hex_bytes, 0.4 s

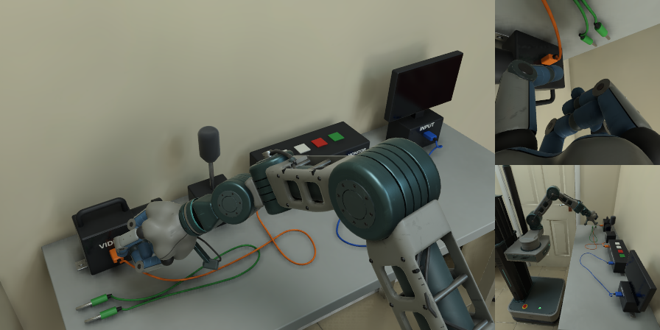R -237 665 627, -82 56 10, -51 -64 -57, 22, tips 0 -41 157, -15 0 129, 0 0 150, 22 0 96. Base. Camera 785, -1 60 80, 100 2 0

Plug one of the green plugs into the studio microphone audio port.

8D485785D8CA851492DBF800800800800800800800800800800800800800800800
